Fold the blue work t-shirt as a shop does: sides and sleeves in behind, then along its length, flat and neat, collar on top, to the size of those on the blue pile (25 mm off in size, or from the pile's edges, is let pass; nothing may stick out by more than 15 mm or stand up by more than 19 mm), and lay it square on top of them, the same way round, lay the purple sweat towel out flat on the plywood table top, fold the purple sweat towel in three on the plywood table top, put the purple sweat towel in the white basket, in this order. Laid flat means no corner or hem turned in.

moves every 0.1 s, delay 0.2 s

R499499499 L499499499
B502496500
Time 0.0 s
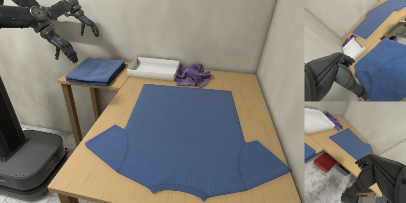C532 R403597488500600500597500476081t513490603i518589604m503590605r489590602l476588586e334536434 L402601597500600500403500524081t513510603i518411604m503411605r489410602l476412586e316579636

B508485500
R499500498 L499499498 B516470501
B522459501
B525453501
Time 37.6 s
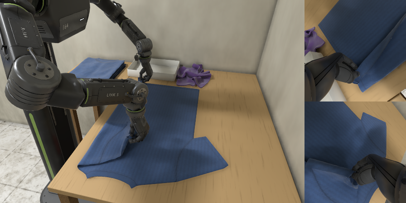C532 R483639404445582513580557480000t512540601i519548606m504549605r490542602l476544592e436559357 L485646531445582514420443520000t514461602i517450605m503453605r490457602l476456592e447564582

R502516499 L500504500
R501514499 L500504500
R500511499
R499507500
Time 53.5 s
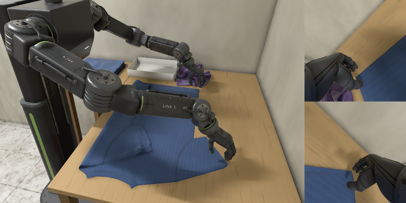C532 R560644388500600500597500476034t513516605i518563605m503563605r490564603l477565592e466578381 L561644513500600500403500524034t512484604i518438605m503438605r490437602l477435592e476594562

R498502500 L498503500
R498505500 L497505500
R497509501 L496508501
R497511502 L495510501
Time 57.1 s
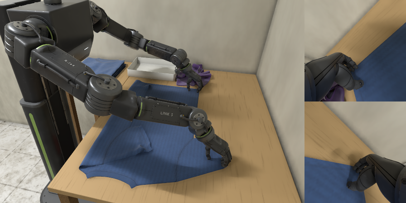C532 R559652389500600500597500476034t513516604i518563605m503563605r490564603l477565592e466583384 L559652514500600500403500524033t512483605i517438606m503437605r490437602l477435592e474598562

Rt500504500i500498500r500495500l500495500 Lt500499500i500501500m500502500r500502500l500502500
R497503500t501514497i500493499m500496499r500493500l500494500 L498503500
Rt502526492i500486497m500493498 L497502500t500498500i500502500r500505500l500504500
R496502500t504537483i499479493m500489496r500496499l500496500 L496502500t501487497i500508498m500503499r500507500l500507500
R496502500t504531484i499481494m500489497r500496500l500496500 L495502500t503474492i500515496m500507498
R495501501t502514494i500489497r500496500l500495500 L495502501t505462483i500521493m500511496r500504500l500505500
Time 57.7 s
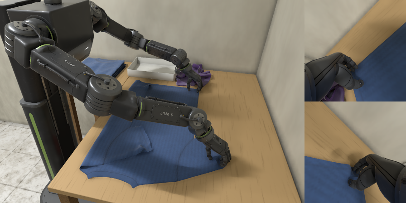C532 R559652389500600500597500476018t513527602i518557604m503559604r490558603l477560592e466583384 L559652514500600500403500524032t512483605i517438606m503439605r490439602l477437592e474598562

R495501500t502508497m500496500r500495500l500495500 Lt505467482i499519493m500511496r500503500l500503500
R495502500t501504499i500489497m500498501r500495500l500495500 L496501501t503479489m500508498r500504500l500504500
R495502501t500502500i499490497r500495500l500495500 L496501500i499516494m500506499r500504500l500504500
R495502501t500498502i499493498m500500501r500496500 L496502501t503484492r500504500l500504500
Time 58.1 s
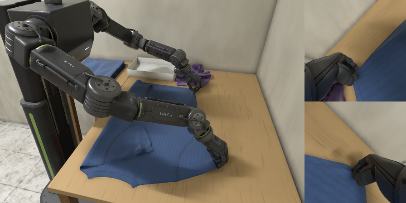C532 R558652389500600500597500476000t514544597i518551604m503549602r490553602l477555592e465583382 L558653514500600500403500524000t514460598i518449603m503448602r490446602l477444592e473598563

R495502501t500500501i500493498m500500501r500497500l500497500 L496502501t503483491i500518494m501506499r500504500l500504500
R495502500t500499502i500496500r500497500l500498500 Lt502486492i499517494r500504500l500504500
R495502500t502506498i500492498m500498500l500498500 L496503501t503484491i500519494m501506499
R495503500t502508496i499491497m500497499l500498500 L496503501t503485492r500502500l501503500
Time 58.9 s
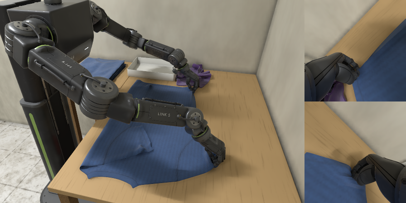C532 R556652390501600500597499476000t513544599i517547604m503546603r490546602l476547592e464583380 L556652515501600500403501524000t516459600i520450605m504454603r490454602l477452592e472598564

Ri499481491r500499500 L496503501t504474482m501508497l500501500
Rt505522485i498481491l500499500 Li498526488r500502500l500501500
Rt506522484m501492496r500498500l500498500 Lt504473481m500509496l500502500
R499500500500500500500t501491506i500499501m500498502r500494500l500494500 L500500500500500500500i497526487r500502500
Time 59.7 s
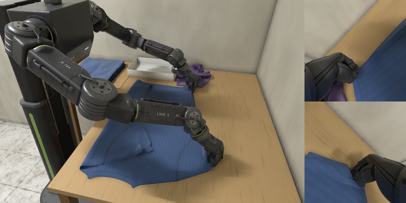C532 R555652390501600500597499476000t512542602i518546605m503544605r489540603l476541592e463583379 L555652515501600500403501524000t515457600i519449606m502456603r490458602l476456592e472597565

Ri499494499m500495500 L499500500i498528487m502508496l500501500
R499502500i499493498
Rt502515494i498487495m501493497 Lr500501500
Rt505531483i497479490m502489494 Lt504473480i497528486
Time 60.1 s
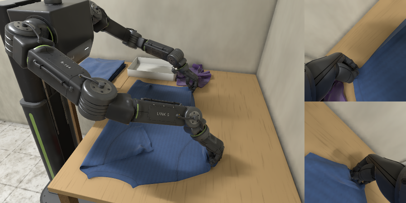C532 R555652390501600500597499476000t512540604i519545606m503541606r489538602l476540592e463583379 L555652515501600500403501524000t515457600i519450606m504456604r490459602l477457592e472597565

R498499500t508541471i496473485m502486491 Lm501509495l500501500
R498494500500500501500
R498488500t507533476i496477487m502489493r500501500l500501500 Lm500509495
R498483500t504515490i498488494m501497497r500505501l499504500
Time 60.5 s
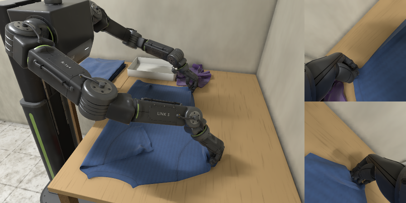C532 R555652390501600500597499476000t512545603i519542605m503539606r489538602l476540592e463583379 L555652515501600500403501524000t515457600i519450607m504456604r490460602l477458592e472597565

R496483500t502497500i499497499m500503500r500505500l500504500
R495488500t501481503i500507500m500508499r500509500l501510500
R494494499t501486503i501503500m500507501r500505500l501505500
R495498500t501481504i500510501m500512502r500508500l500507500
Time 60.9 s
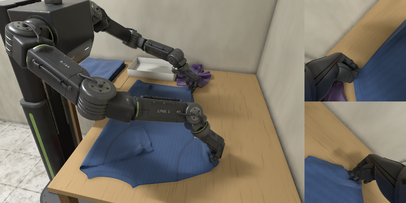C532 R555648390500600500597500476000t511547601i517542605m504539605r489541602l476543592e462581377 L555652515501600500403501524000t516457600i519450607m504457604r490460602l477459592e472597565

R495499500t500484504i501506502m500508503r500502500l500502500
R495500500t500479504i502511502m499511502r500507500l500506500
R495499500t499481504i501507502m499510503r500502500l500503500
R495499500t499477504i501512502m499513503r500507500l500507500
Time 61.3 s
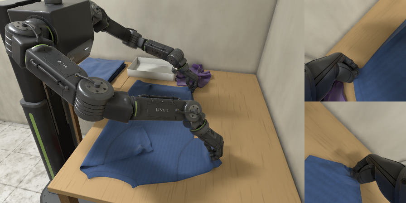C532 R554646390500600500597500476000t512546599i518544605m504541603r489549602l476550592e461580375 L555652515501600500403501524000t516457600i519450607m504457604r490460602l477459592e472597565

R495499500t499492501i499503500m500505501r500502500l500502500
R495500500t500492501i499507500m500508501r500507500l500507500
R495500500t500497500i499503499m500504500r500503500l500503500
Rt501492501i499508500m500509500r500508500l500508500
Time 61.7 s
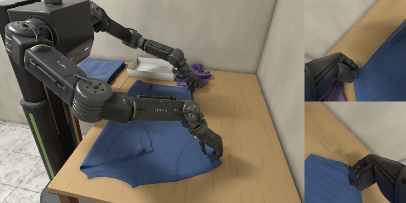C532 R552646390500600500597500476017t511524603i520555607m503553605r489554602l476556592e460580373 L555652515501600500403501524000t516457600i519450607m504457604r490460602l477459592e472597565

R496499499t501498501i499502499m501503499r500502500l500502500
R495499500t501494501i499506499m501507500r500507500l500507500
R495500500t501494500i499506499m501506500r500506500l500506500
R497502500
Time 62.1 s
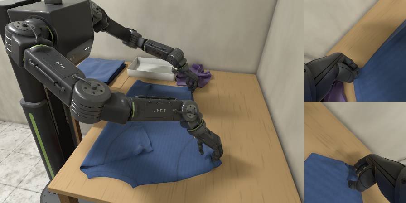C532 R551646390500600500597500476030t512518604i518561606m503560605r489561602l476562592e460580372 L555652515501600500403501524000t516457600i519450607m504457604r490460602l477459592e472597565

R498504500i500503500m500503500
R499506500
R499507501
R499508500
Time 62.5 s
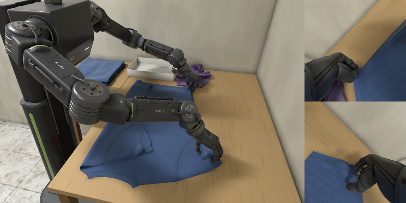C532 R550647390500600500597500476041t513513604i517566605m504566605r489566602l476568592e459581372 L555652515501600500403501524000t516457600i519450607m504457604r490460602l477459592e472597565

R499507500
R499507500
R499505500
hold
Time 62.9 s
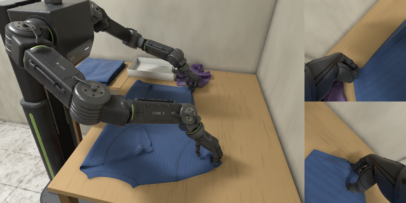C532 R550650390500600500597500476042t513512604i518566605m504566605r489566602l476568592e459582373 L555652515501600500403501524000t516457600i519450607m504457604r490460602l477459592e472597565

hold
hold
hold
R499501500
R499502500
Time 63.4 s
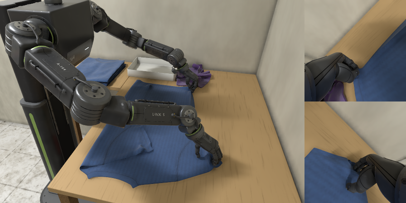C532 R550651390500600500597500476042t513512604i518566605m504566605r489566602l476568592e459583373 L555652515501600500403501524000t516457600i519450607m504457604r490460602l477459592e472597565

R499503500
R498503500
R498503500
R498504500
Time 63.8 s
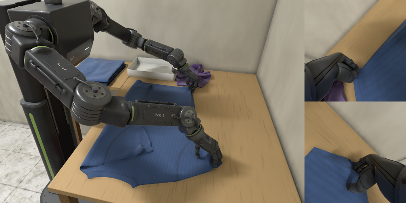C532 R550652390500600500597500476041t513512604i518566605m504566605r489566602l476568592e459583374 L555652515501600500403501524000t516457600i519450607m504457604r490460602l477459592e472597565

hold
R499503500
Rt500500501
hold
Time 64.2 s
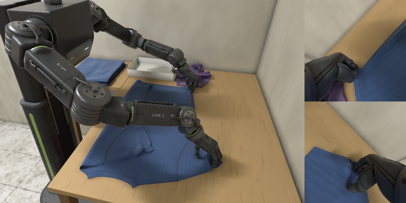C532 R550652390500600500597500476041t513512604i518566605m504566605r489566602l476568592e459583374 L555652515501600500403501524000t516457600i519450607m504457604r490460602l477459592e472597565

hold
R498502500t500503500i500499500r500497500l501497500
R497503500500500498500t501512498i500494499m500497499r500494500l501495500
R497503500500500497500t502523494i500488498m500494499
R497502500t503536487i499481496m500489498r500496500l500496500
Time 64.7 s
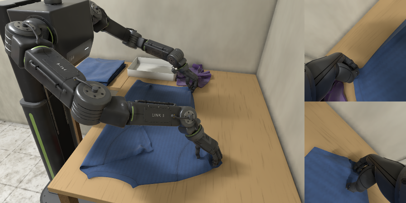C532 R550652390500600500597500476041t513513605i518566605m504566605r489565602l477567592e459583374 L555652515501600500403501524000t516457600i519450607m504457604r490460602l477459592e472597565

R498502500t504535485i499481495m500488498r500496500l500496500
R497501500t502520491m500490498r500494500l500494500
R497501500t500504500i500492499m500494500r500493500l500493500
R497502500t500498503i500495500m500498501r500494500l500493500
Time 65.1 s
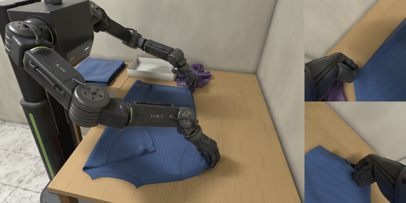C532 R550653390503600500597497476000t514541597i517552603m504555603r489559602l477561592e458584373 L555652515501600500403501524000t516457600i519450607m504457604r490460602l477459592e472597565

R497502500t500496503r500496500
Rt499492504i501498500m500501501r500499500l500500499
R497503500t499488504i501502501r500502500l500503500
R496503500t499487504i501504501m500502501r500503500
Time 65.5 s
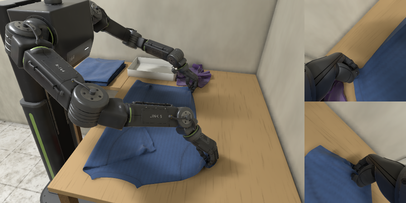C532 R550652390503600500597497476001t514538600i517551604m503553604r489552602l477553592e458584373 L555652515501600500403501524000t516457600i519450607m504457604r490460602l477459592e472597565

Rt499491503i500502501m500500501r500501500l500501500
R496503501i500503501m500502501r500499500l500499500
Rt500504499i500498500m500499500r500495500l500495500
Rt502516494i500491497m500496499r500495500l500495500
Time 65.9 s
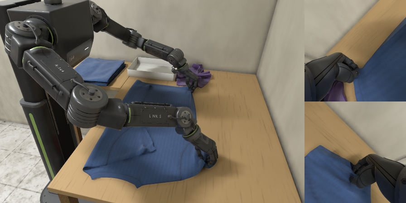C532 R549652390503600500597497476011t513530603i518553605m504554605r489554602l477556592e457584372 L555652515501600500403501524000t516457600i519450607m504457604r490460602l477459592e472597565

R496503500t504527486i499484494m500492497
Rt505531480i499481491m500490496l500498500
R496502500i499482492m500491497r500499500l500498500
Rr500499500
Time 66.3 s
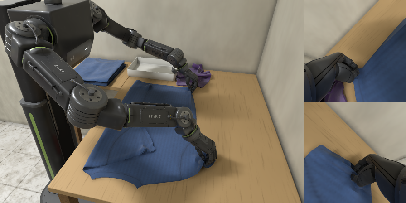C532 R548653391503600500597497476000t513538601i517550604m503551604r489549602l477551592e457584372 L555652515501600500403501524000t516457600i519450607m504457604r490460602l477459592e472597565

R497503501t505526483i497481492m501491497r500498500l500498500
R497503501
R496503500t505525483m501490496r500498500l500498500
R497503499t506526483i497479491r500498500l500498500
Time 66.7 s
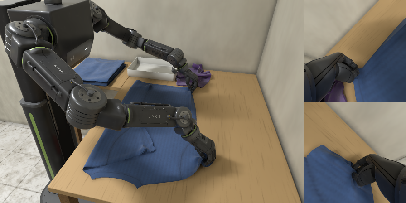C532 R548652391503600500597497476000t513542599i520549604m503550604r489547602l477549592e457584371 L555652515501600500403501524000t516457600i519450607m504457604r490460602l477459592e472597565

Rt506525482i498479490
Rt506526482m501489496
Ri498478489r500499500l500499500
Rr500499500
Rm501488495
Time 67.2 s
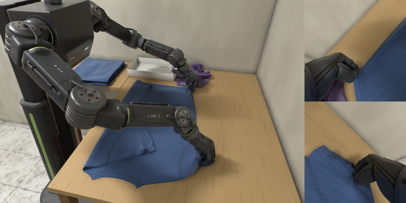C532 R548652391503600500597497476000t512542600i518550605m504550605r489545602l477546592e457584371 L555652515501600500403501524000t516457600i519450607m504457604r490460602l477459592e472597565

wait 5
R498501499 L499499500
R497497499 L499497500500500499500
R497493499499500500500 L499495500
R497488500i498477489 L498493500500500498500
R497483501l500499500 L497491500
R496482501500501499500t506527481r500499500 L497490500499500498500
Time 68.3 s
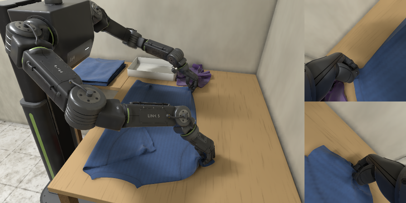C532 R547651391503600499597497476000t512542600i518550605m504550605r489545602l477546592e456584370 L555651515501600500403501524000t516457600i519450607m504457604r490460602l477459592e471597565

R497482500 L497490500499500498500
R497483500500500499500 L497491500499500498500
R498485500m500487494 L497493500
R497488500 L498495500500500499500
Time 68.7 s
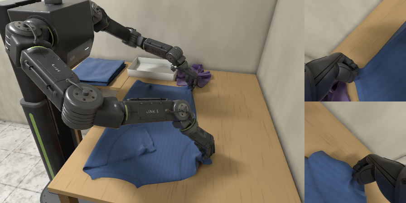C532 R547646391504600499597496475000t512542600i519550605m504550605r489544602l476545592e455582368 L554648515503600499403504524000t516457600i519450607m504457604r490460602l477459592e471596567

L498496500500500499500
Ri498476488r500499500l500499500
Rt507528480
hold
